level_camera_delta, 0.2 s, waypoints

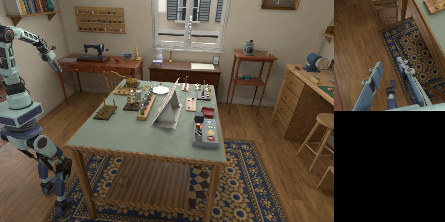R -918 567 1661, 11 91 41, 97 0 -25, 40. Base. Camera 890, 1 50 87, 100 -2 0

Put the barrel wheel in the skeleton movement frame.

R500501501500500500500 B556510469
